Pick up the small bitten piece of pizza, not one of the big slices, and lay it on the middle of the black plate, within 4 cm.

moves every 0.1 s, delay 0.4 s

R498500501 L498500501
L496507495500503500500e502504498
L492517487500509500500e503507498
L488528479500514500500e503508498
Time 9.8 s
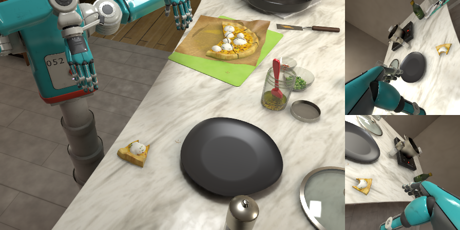C545 R455605389500600500543500410063t510492581i514569582m503570583r492570580l481569568e398577385 L501594434500600500457500590063t510508581i514431582m503430583r492430580l481431568e499595488

L485535473500517500500
L484538470499518500500
L483539468499519500500
L482538467500520500500
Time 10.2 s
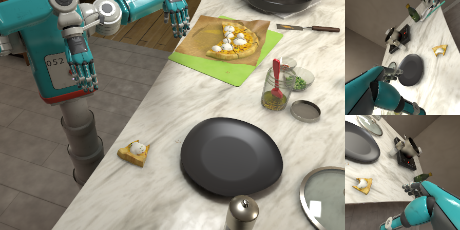C545 R455605389499600500543500410063t510492581i514569582m503570583r492570580l481569568e398577385 L499600430500600500465499594063t510508581i514431582m503430583r492430580l481431568e500597488

L482536466500520500500
L482534464499519500500
R498499501 L481531462499519500500
L479527460500519499500
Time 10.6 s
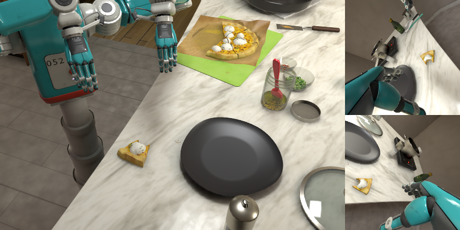C545 R455606389500600500543500410063t510492581i514569582m503570583r492570580l481569568e398577385 L492618415500600501496499600063t510508581i514431582m503430583r492430580l481431568e504604480

L478523458500519499500
L478519459499518500500
L480518463499517500500
L485519473500513500500
